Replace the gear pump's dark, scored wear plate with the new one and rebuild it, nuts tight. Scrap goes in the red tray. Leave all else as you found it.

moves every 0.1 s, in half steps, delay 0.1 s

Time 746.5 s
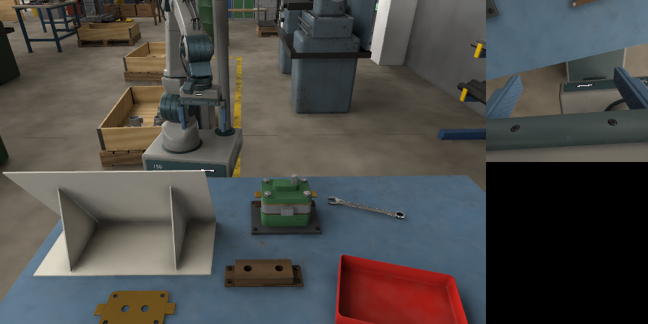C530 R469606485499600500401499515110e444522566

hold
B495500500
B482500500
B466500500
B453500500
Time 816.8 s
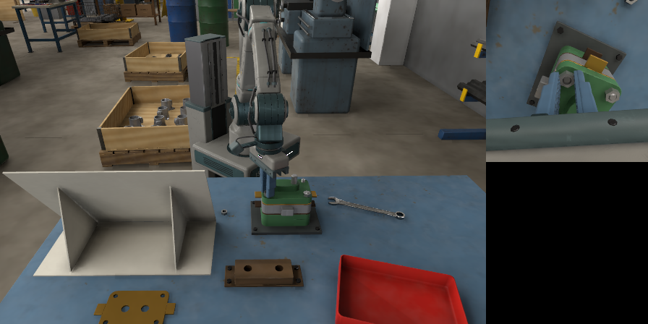C530 R513630437500600499434500575016e510530515

R500500500500384500500
R500500500500384500500
R500500500501384501500
R500500500500384500500
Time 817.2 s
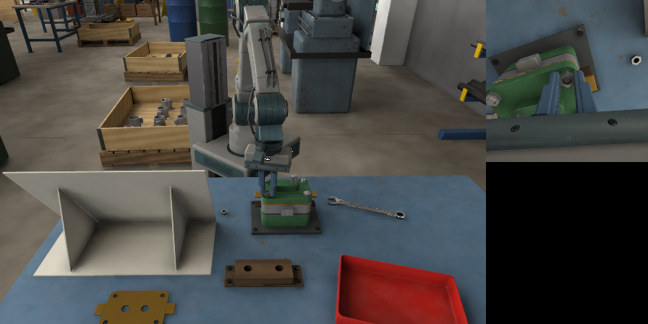C530 R513630437500600500400500502016e506530514

R500500500500384500500
R500500500500384500500
R500500500500382500500
R500500500500382500500
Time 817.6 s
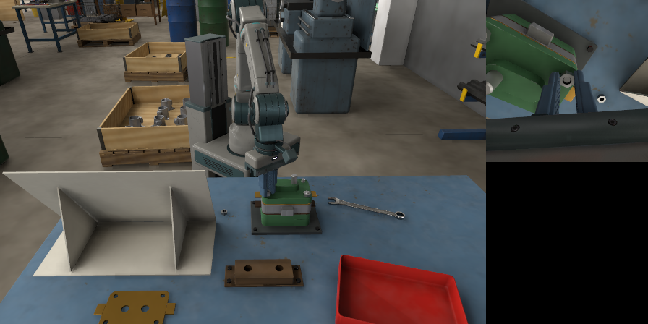C530 R513630437500600500432500427016e503530513

R500500500500384500500
R500500500500384500500
R499500501500384500500e477502498
R499500501500384500500
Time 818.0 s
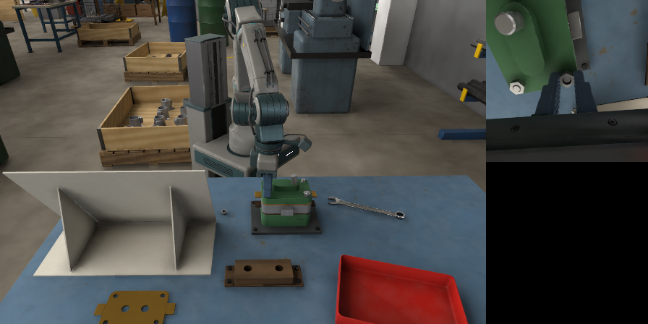C530 R513630437499600500520500402016e499530513

R499500501500392500500
R500500500500430500500
R500500500500472500500
hold
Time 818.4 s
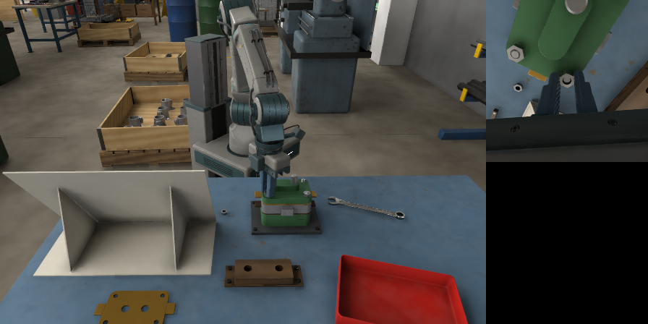C530 R513630436499600500558501418016e496531512

hold
R499500501500502500510
R499500501500500500508
R500500500500500500500
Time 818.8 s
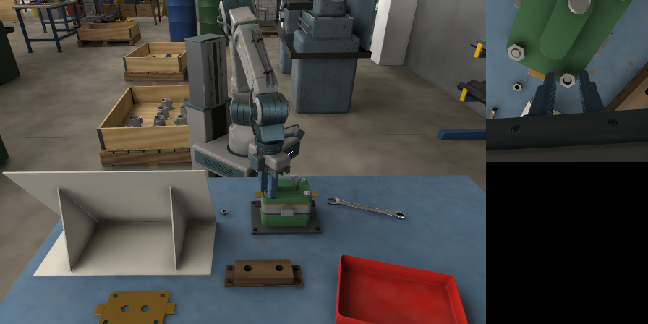C530 R513630437499600500558501418024e496531513

hold
R500500500500508500500
R500500500500546500500
R501500501500590500500
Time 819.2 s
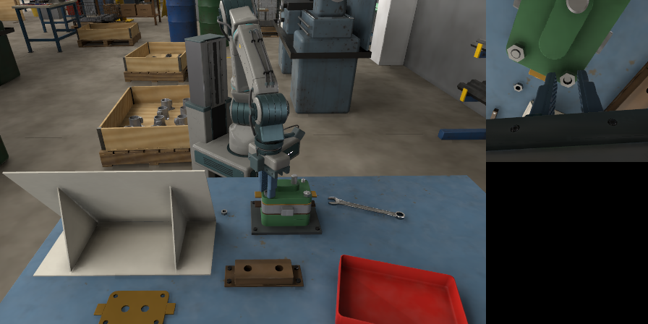C530 R513630437499600500547501412024e497531513

R503498500500612500500
R500498500500616500500
R499500499500616500500
R500500500500616500500
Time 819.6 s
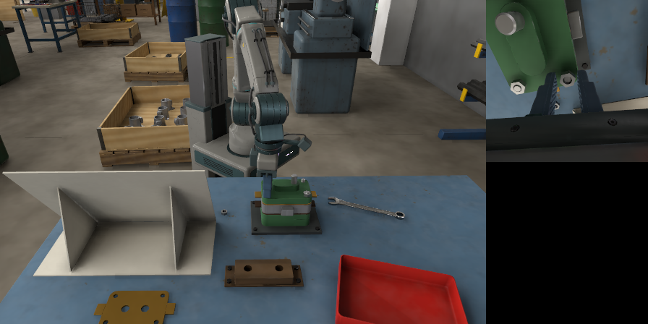C530 R513630437500600500458500409024e501530513

R500500500500616500500
R500500500500616500500
R500500500500616500500e510498501
R500500500500616500500
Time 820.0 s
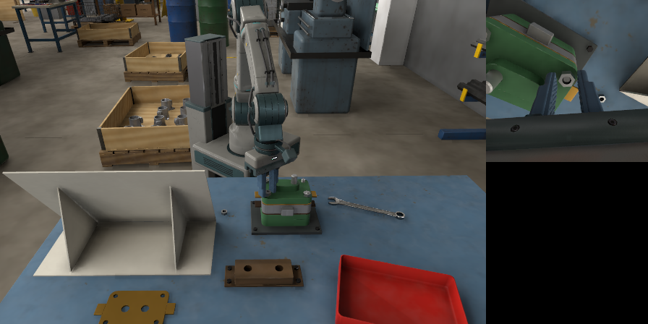C530 R513630437500600500404500471024e504530514

R500500500500616500500
R501500501500616500500
R500500500500616500500
R500500500500616500500
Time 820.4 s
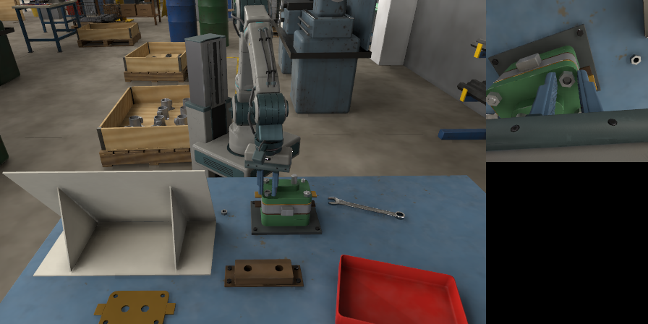C530 R513630437500600499409500542024e508530514

R500500500500616500500
R500500500500616500500
R500500500500618500500
R500500500500618500500
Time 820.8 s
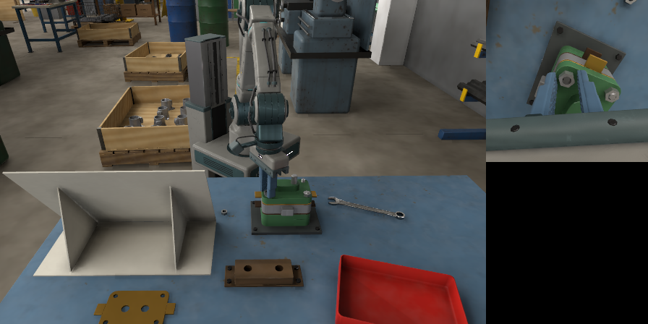C530 R514630437499600499481500598024e511530515

R500500500500616500500e510502501
R500500500500608500476
R499500499500570500500
hold
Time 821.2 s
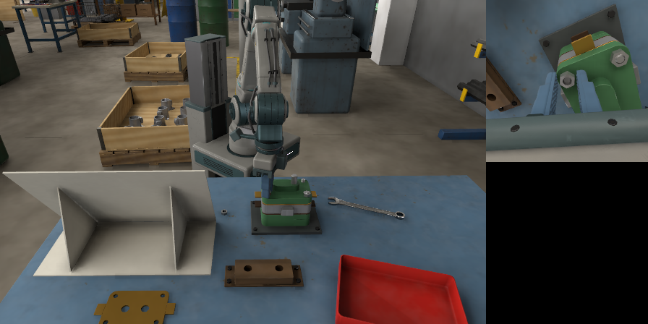C530 R513630437499600500541501591016e514530515

hold
R500500500500492500500
R500500500500454500500
R500500500500412500500
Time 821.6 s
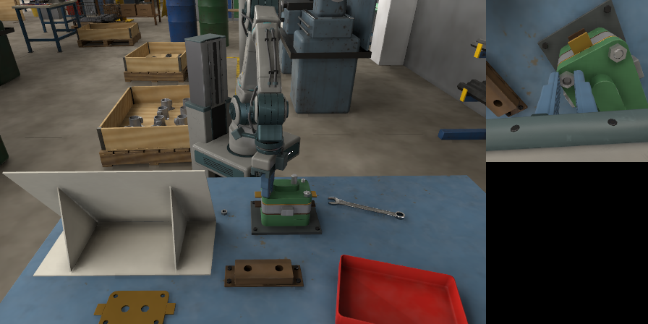C530 R513630437499600500522501598016e513530515

R500500500500388500500
R500500500500384500500
R500500500500384500500
R500500500500384500500
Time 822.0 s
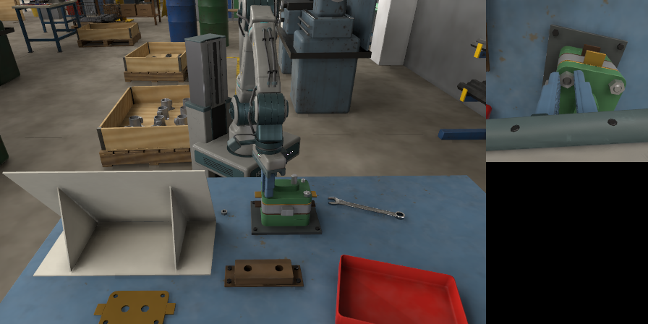C530 R513630436499600499443500582016e510530515

R501500501500382500500
R501500501500384500500
R501500501500384500500
R500500503500384500500
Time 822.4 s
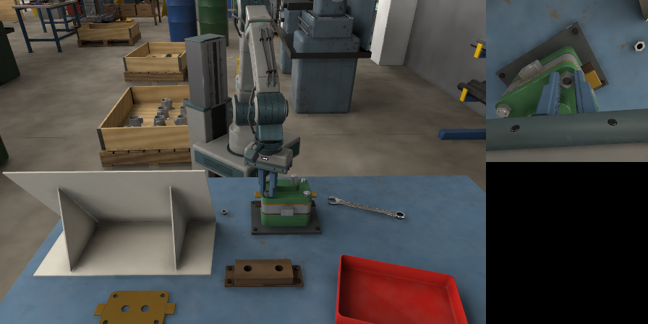C530 R513630436500600499403500522016e507530514

R500500503501384501500
R500500503501384501500
R499500501501384501500e477502496
R499500501500384500500
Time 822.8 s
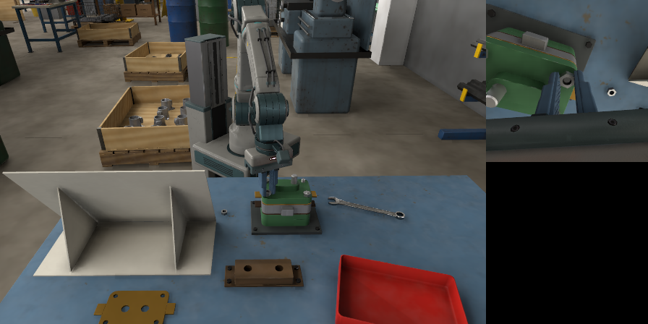C530 R514629436499600500425499434016e503530514

R499500501500384500500
R499500501501382501500
R499500501501382501500
R499500501500384500500
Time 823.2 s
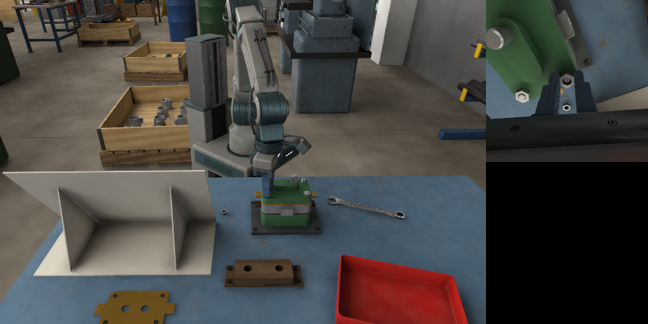C530 R514629436499600500489500401016e500530513

R499500501500384500500
R499500501500392500500
R499500501500430500500
hold
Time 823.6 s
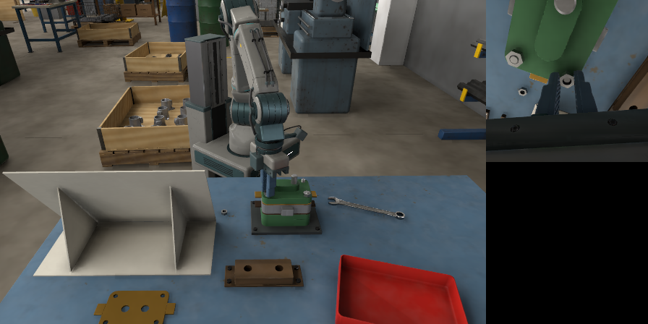C530 R514629437499600500557500418016e497531513

hold
hold
R499500501500500500510
R499500501500500500508
hold
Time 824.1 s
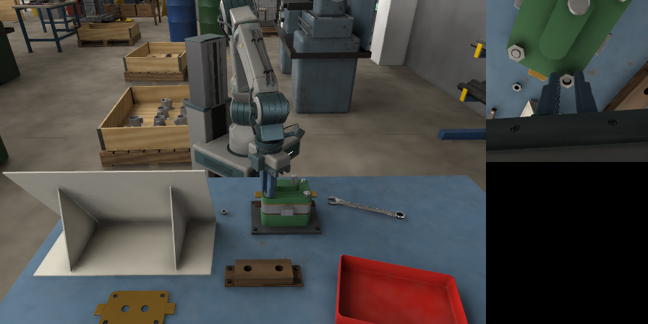C530 R513629437499600500558500419026e497531513

hold
R501500499500526500500
R501500499500570500500
R500500500500604500500
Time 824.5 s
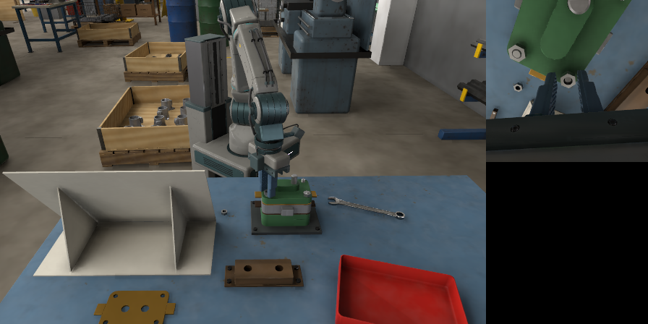C530 R513630437499600500538500408024e498530513

R500498500500616500500
R500498500500616500500
R500500500500616500500
R500502500500616500500
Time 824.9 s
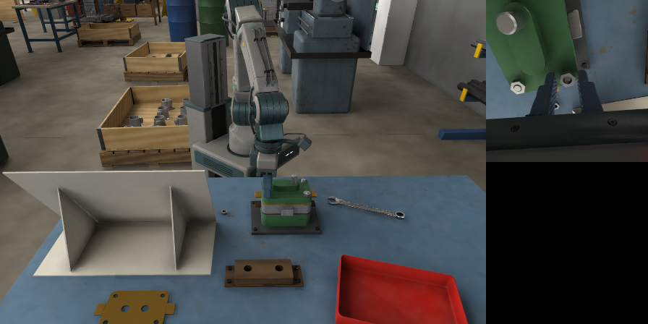C530 R513629437499600500458499409024e502530514

R500500500500616500500e508500500
R500500500500616500500
R499500499500616500500
R500500500501616499500
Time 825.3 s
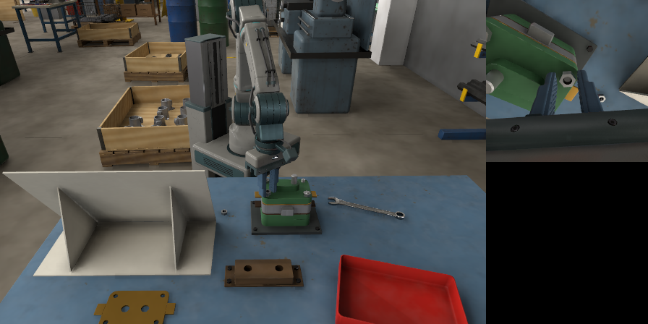C530 R513629437499600499408499461024e504530514

R500500500500616500500
R500500500500616500500
R501500501500616500500
R500500500500616500500
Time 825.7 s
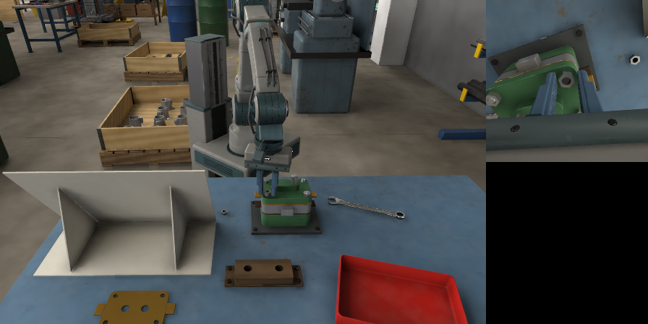C530 R513629437499600500409500542024e508530514

R500498500500616500500
R500498500499616499500
R500500500500616500500
R500500500500618500500
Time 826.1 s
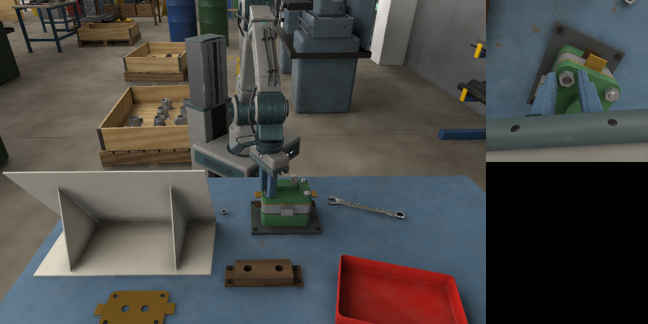C530 R513629437499600499471501596024e512530515

R500500500500618500500
R500500500500592500476
R500500500500546500500
Re494498500
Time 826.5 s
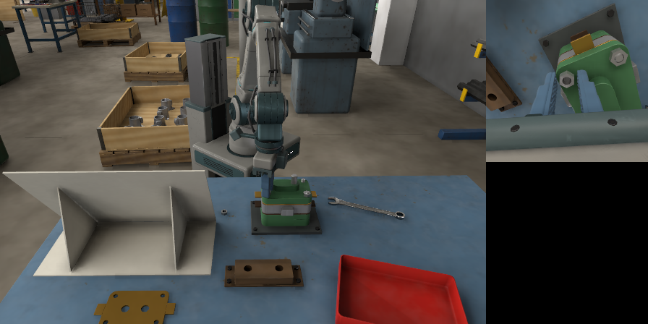C530 R513629437499600500541501591016e515530515

hold
R500500500500474500500
R500500500500430500500
R500500500500396500500
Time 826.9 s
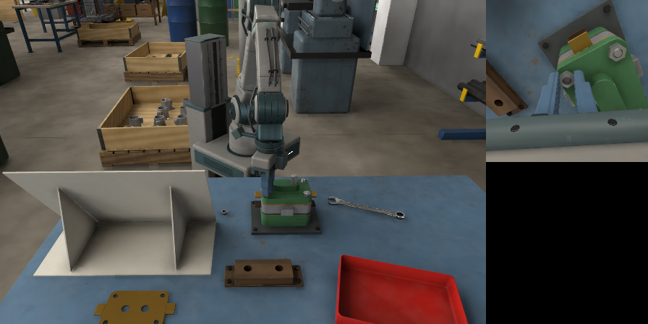C530 R513629437499600500522501598016e513530515

R500500500500386500500
R500500500500384500500
R500500500500384500500
R500500500500384500500
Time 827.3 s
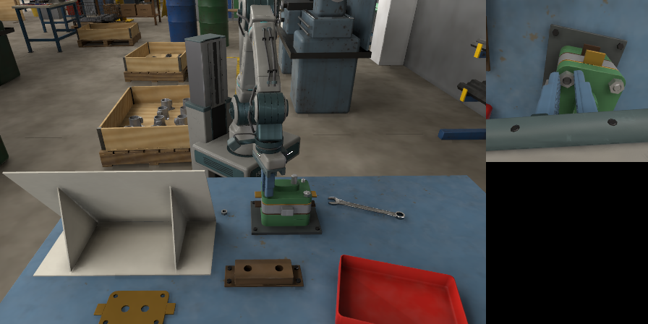C530 R513629437499600499451500587016e510530515

R500500500500384500500
R501500501500384500500
R501500501500382500500
R500500503500382500500
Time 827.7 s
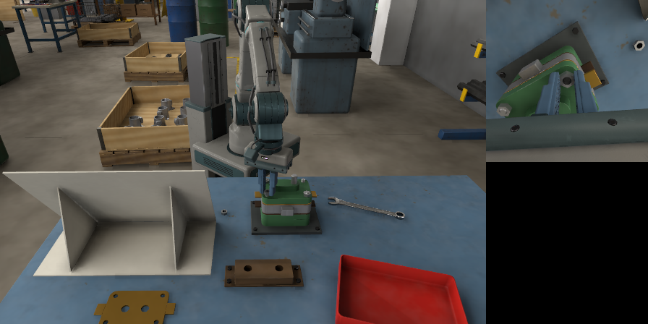C530 R513629436500600499403500522016e507530514

R500500503501384501500
R499500501501384501500e479502497
R499500501500384500500
R499500501500384500500
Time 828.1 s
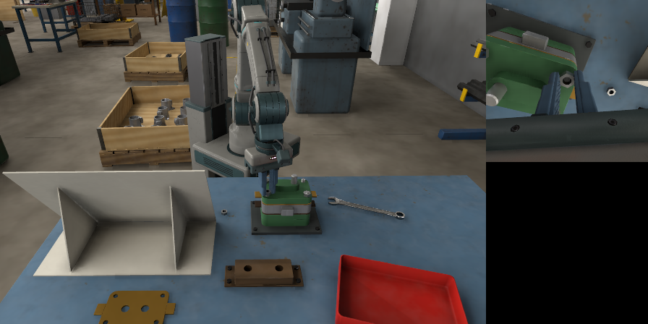C530 R514629436500600500418500442016e503530514

R499500501500384500500
R499500501501384501500
R499500501501384501500
R499500501500384500500
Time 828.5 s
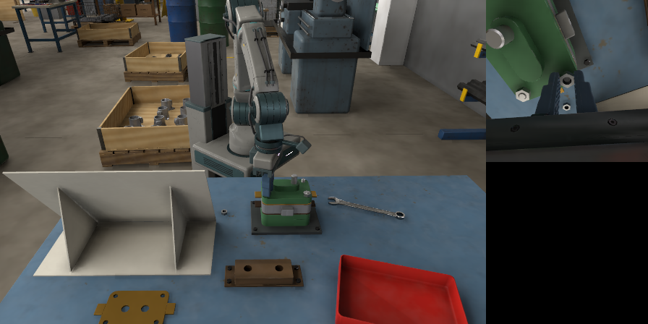C530 R514629437499600500488500401016e500530513

R499500501500384500500
R499500501500408500500
R499502501500452500500
hold
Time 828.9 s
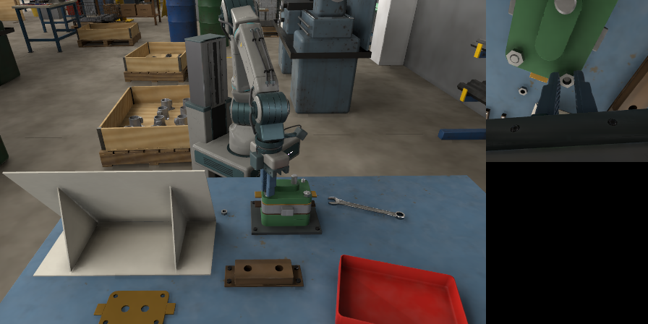C530 R514629437499600500557501418016e497530513

hold
R499502501500502500510
R499502501500502500508
R500500500
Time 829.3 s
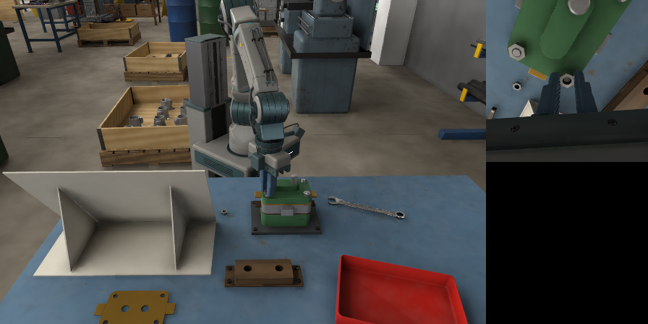C530 R513629437499600500558501418026e497530513

hold
R501500499500508500500
R500500500500546500500
R500500500500588500500
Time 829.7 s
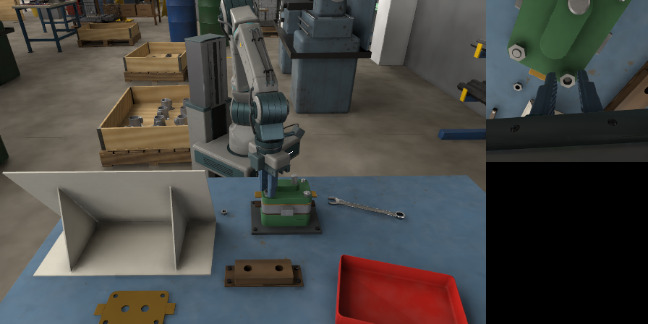C530 R513629437499600500553501415024e498530513

R500498500500612500500
R500500500500616500500e510498501
R500500500500616500500
R500500500500616500500
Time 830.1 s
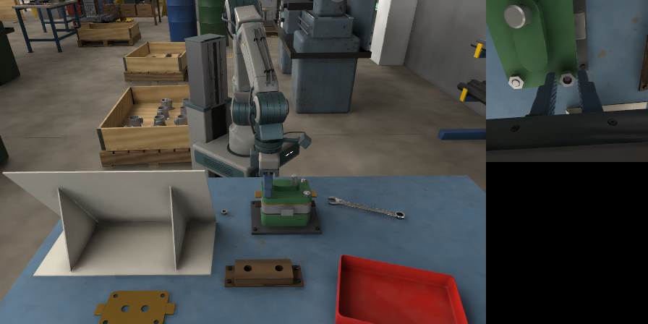C530 R513629437499600500478500403024e500530514

R500500500500616500500
R500500500500618500500
R499500499500618500500
R500500500500616500500
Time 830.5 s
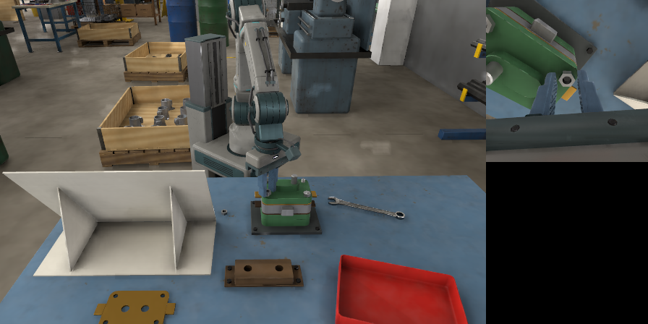C530 R513629437499600500408499461024e504530514

R500500500500616500500
R500500500500616500500
R500500500500616500500
R500500500500616500500
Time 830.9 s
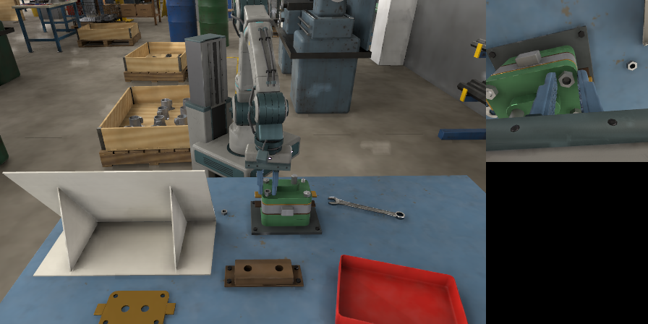C530 R513629437499600500405499533024e508530515

R500500500500616500500
R500500500499616499500
R500500500499616499500e509500502
R500498500500616500500
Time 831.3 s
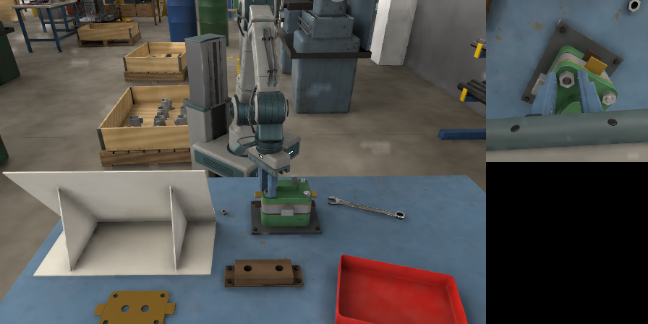C530 R513629437499600499461501592024e511530515

R500500500500616500500
R501500501500608500476
R500500500500570500500
R500500500500528500500
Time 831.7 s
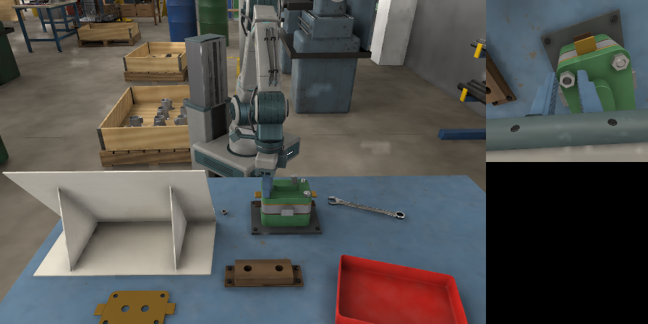C530 R513629437499600499537501593016e514530515

hold
R500500500500492500500
R500500500500454500500
R500500500500412500500
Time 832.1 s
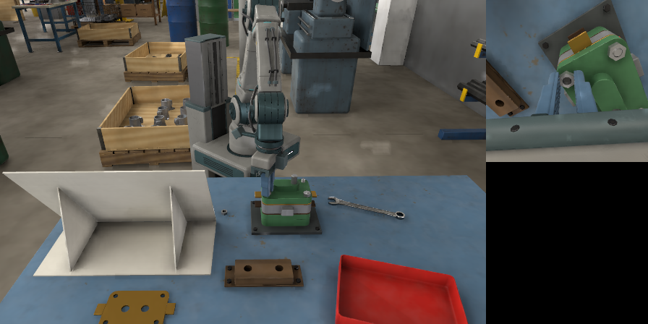C530 R513629437499600499531501595016e513530515

R500500500500390500500
R500500500500386500500
R500500500500384500500
R500500500500384500500
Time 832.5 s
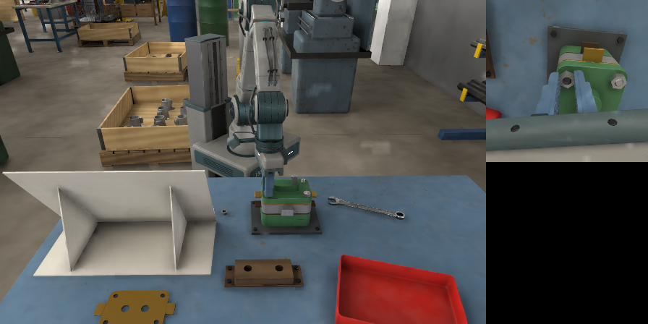C530 R513629437499600499462501592016e510530515

R500500500501386501500
R500500500501386501500
R500500500500386500500
R500500500500384500500e477500498
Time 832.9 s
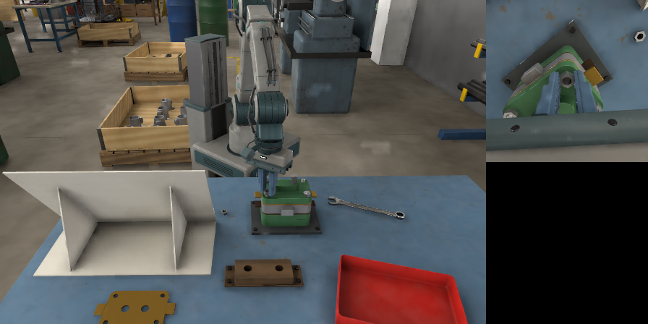C530 R513629436500600499406500535016e507530515

R499500501500384500500
R499500501500386500500
R499500501501386501500
R499500501501386501500
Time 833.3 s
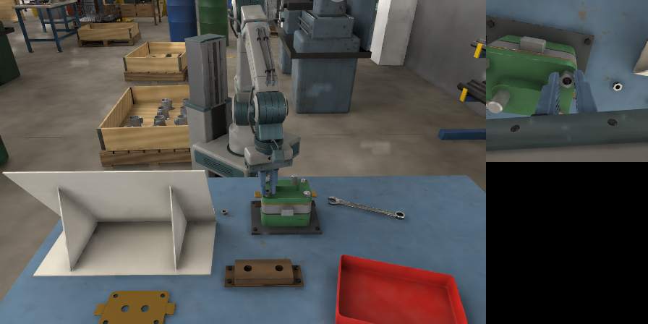C530 R513629436500600500416500445016e503530514

R499500501500386500500
R499500501500386500500
R499498501500384500500
R499498501500384500500
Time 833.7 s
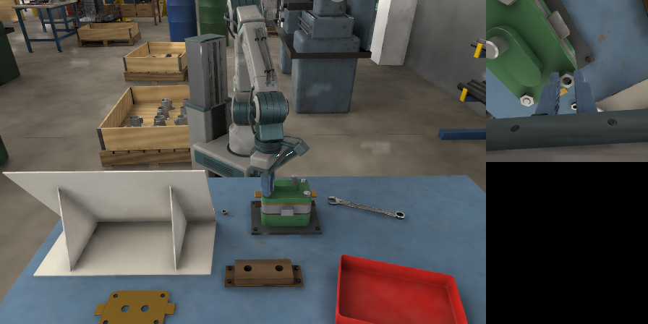C530 R514629437500600500473500404016e500530514

R499496501500386500500
R499496501500386500500
R499494501500386500500e477502498
R499494501500392500500
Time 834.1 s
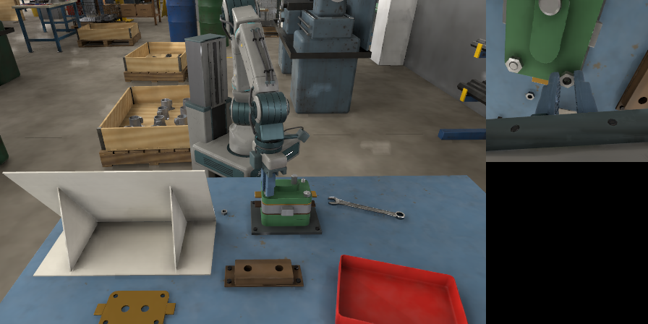C530 R513629437499600500561501421016e497530513

R500496500500430500500
hold
hold
hold
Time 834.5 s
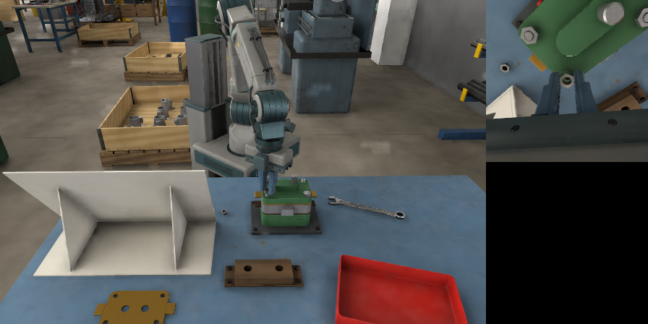C530 R513628437499600500582501443016e495531513

R495488506500516500500
R485478514500538500500
R473486527500570500500
R462506536500598500500
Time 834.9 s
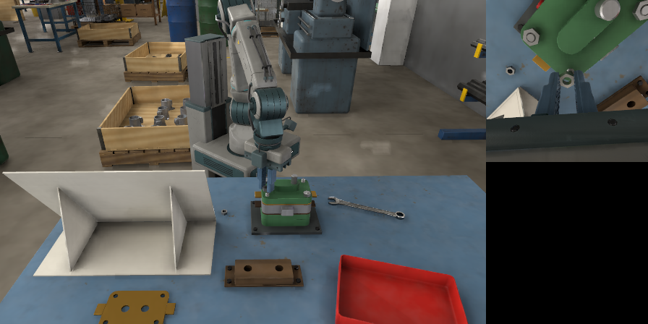C530 R511625439499600500571501429016e496529517

R458522540500614500500
R454530542500618500500
R454538542501618501500
R455542541501618501500
